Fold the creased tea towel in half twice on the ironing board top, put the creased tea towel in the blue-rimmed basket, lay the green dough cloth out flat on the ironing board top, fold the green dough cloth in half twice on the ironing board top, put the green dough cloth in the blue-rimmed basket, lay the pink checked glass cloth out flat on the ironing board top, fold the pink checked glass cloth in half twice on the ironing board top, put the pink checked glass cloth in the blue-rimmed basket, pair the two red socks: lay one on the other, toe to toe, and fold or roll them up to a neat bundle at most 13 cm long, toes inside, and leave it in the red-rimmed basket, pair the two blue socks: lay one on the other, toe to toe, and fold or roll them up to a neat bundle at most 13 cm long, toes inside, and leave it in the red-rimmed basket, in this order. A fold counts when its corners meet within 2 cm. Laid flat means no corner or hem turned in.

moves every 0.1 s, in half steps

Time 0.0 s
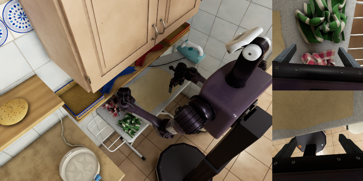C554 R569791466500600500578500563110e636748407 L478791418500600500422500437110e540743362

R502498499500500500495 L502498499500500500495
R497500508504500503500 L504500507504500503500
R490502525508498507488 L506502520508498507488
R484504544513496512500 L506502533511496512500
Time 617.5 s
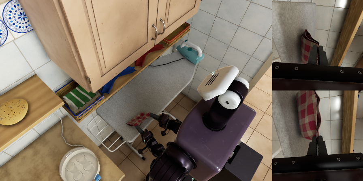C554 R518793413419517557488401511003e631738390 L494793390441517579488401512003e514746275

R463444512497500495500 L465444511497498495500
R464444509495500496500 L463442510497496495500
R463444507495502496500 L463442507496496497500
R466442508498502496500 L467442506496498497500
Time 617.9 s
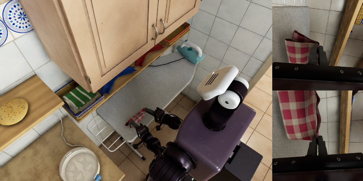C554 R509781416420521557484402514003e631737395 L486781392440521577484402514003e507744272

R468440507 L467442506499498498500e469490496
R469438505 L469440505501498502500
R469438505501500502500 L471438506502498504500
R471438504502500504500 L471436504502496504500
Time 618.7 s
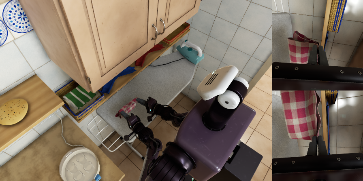C554 R496753418420518557486402512003e624738399 L472753395436518574486402512003e498741271

R479446499 L481448498501498502500
R487462497 L486462498
R495478498 L493478499
L499492498501500502500
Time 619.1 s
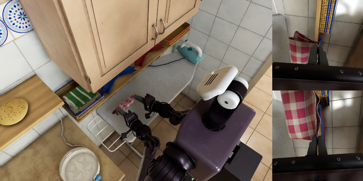C554 R493746418420518557487402512003e621739399 L469746395435517574487402512003e496740271

hold
L504500498
hold
hold
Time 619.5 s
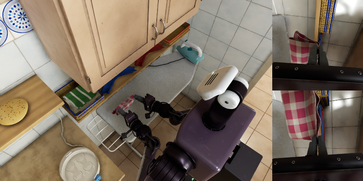C554 R493746418420517557487402512003e621739399 L470746395435517574488401512003e496740271

hold
hold
hold
hold
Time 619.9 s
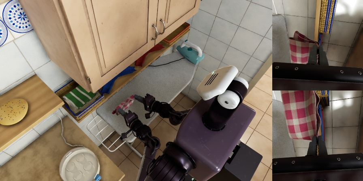C554 R493746418420517557487402512003e621739399 L470746395435517574487401512003e496740271

B499504500
B497516499
R500498496502500499500 L502498495 B495531499
B493541499
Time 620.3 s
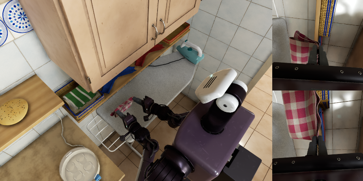C554 R489747412420517557487402512003e617740393 L466746389435517574488401512003e492740265

B492544499
B492540499
B495528500
B498513500
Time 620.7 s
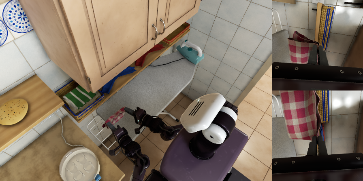C554 R478746395420517558487402511003e608740378 L455746372435517574487401511003e482740251

hold
hold
hold
hold
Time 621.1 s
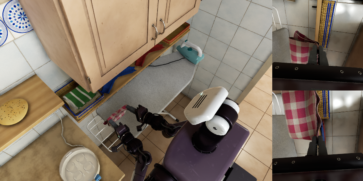C554 R481747399420517557487402512003e608739378 L458746376435517574488401512003e482740251

hold
hold
hold
hold
